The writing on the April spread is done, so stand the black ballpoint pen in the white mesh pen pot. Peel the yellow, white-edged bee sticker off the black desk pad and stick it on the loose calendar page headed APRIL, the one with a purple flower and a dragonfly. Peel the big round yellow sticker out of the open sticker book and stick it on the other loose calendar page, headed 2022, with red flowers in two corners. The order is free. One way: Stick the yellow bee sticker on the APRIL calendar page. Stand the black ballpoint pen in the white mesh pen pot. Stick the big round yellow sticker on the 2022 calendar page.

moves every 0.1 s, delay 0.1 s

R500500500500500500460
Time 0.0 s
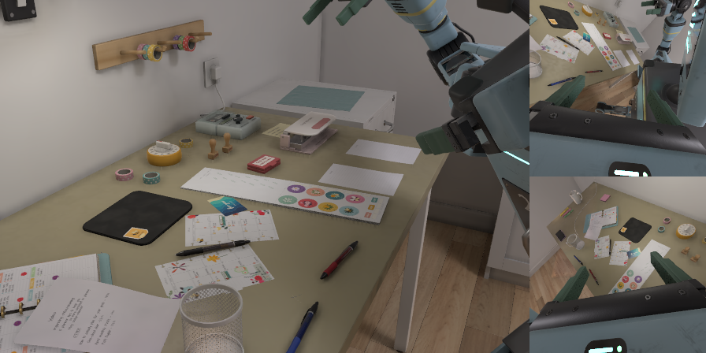C525 R526540519434562458454511588110e608566555 L547540371491546589586459529110e575581292

R496504498500501500460
R489510494501503499460
R479518489501505498461
R470526484501506497500
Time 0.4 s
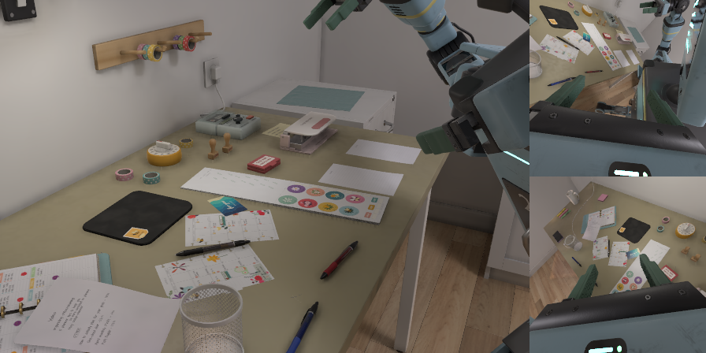C525 R521544516433563461458511590060e607565555 L547540371491546589586459529110e575581292

R465531482501507496500
R464533481502508496500e480492502
R464533480502509496500e474493502
R464533480502509497500e470491500
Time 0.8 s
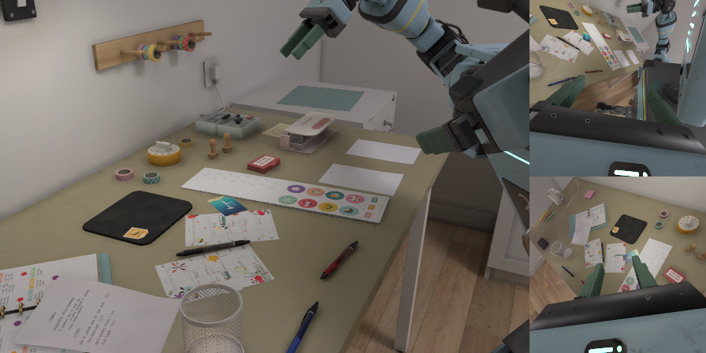C525 R507557509433568469468511594050e602563555 L547540371491546589586459529110e575581292

R463533481502509497500e465494499
R463533481501508496500
R463533481501508496500
R464533481502509497500
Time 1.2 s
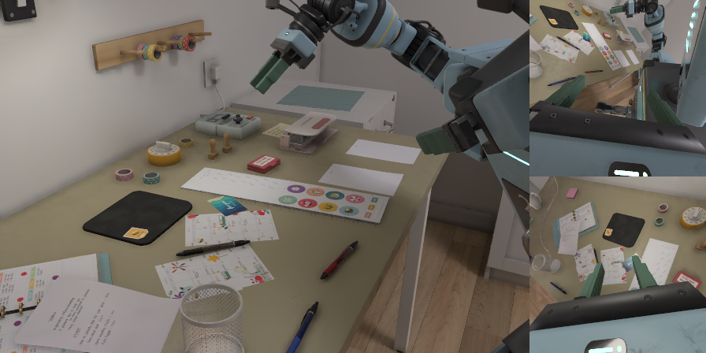C525 R491571501434572479481511598050e587560555 L547540371491546589586459529110e575581292

R464532480502509497500
R463533480502509496500
R463533481502509496500
R464533481502509497500
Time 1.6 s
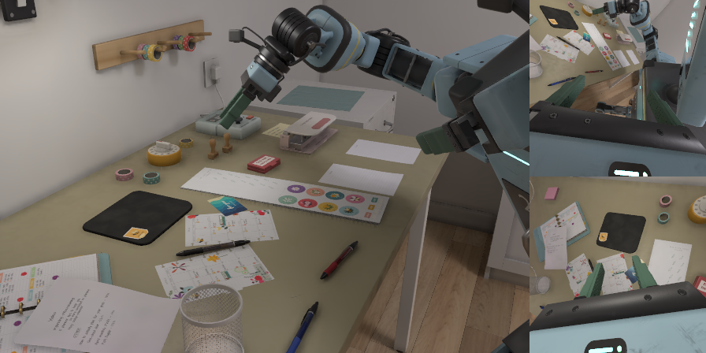C525 R475586493436577490495508600050e565563551 L547540371491546589586459530110e575581292

R464533480502508497500e457515476
R465532481502508496500
R464532481502509496500
R464533480501509496500
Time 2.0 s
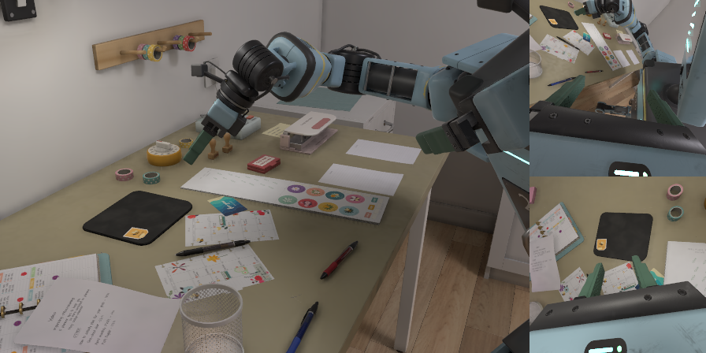C525 R457602483441581501509505599050e542572537 L547540371491546589586459529110e575581292

R466532481501508497500
R469529484502507497500
R472526485502506498500
R474525486501505498500
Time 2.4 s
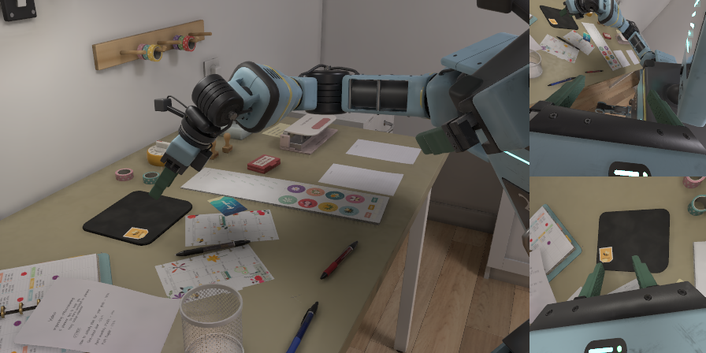C525 R443615476445583510520502598050e529579522 L547540371491546589586459529110e575581292

R476525487501505498500
R477525487501504498500e485507472
R480523488501503499500e487505475
R483517492500502500500
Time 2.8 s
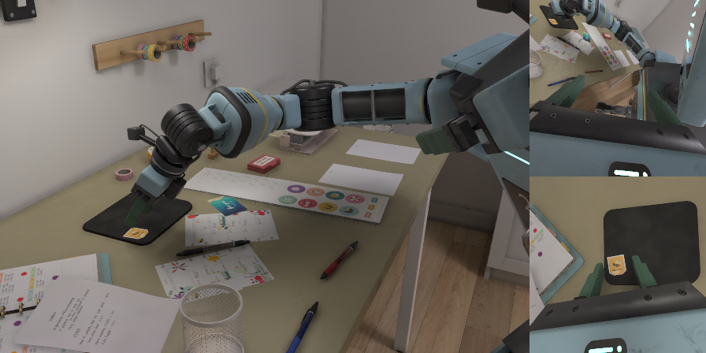C525 R434625471449585514526500597050e523582513 L547540371491546589586459529110e575581292

R490510495500502500500
R496503498
R499500500500500500500
hold
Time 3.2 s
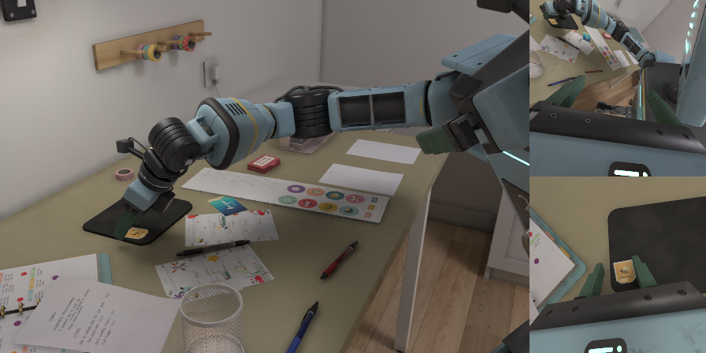C525 R430629469449585515528500596050e520584506 L547540370491546589586459529110e575581292

R500500500500500500494
R502501500
R503502501
R504503503
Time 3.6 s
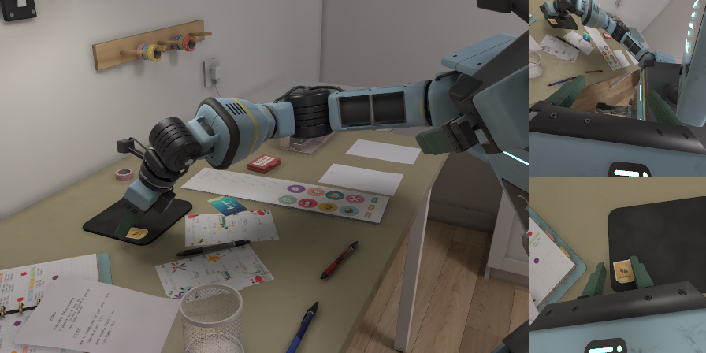C525 R430629469449585515528500596044e520584507 L547540370491546589586459529110e575581292

R504503502
R504504502500501500500
R503505501
R501505500
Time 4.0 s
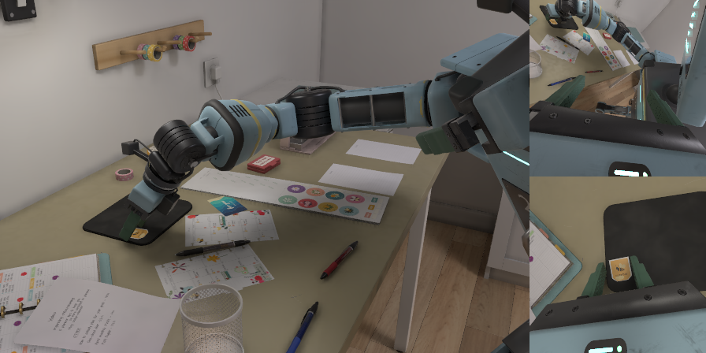C525 R432630470449585515529500596044e521584508 L547540371491546589586459529110e575581292

R500500500
hold
hold
hold
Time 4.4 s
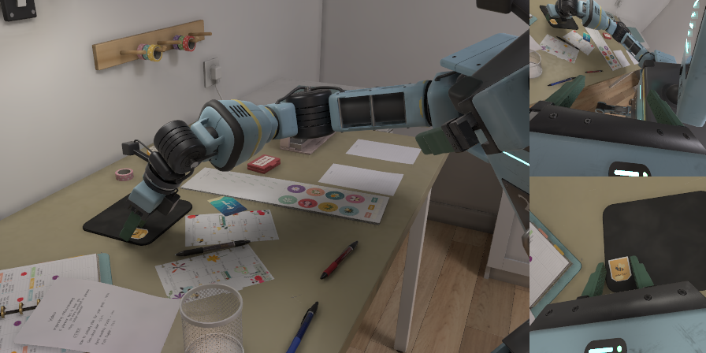C525 R432630470449585515529500596044e521584509 L547540371491546589586459529110e575581292

hold
hold
R500504500
R500506500
R500507500
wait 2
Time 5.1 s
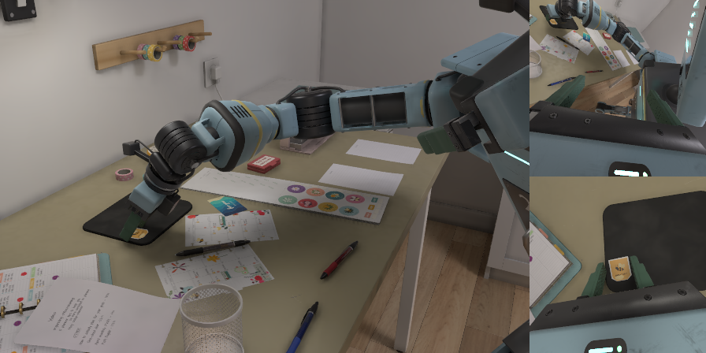C525 R432630470449584516529499596044e521585508 L547540370491546589587459529110e575581292

hold
R500507500500500499500
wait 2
R500507500500500499496
hold
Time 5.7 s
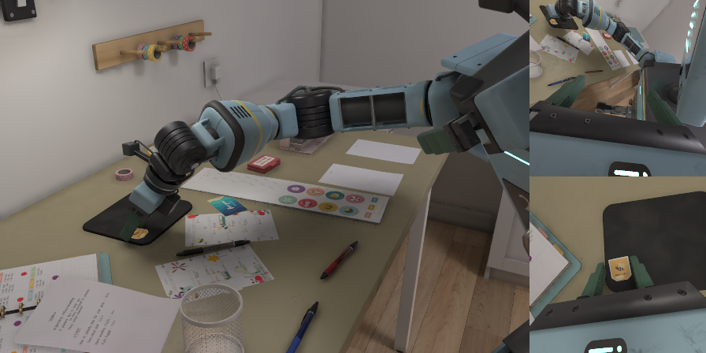C525 R432630470449584516529499596044e521585508 L547540370491546589587459529110e575581292

R500507499499500499496
hold
R499507498499499500495
hold
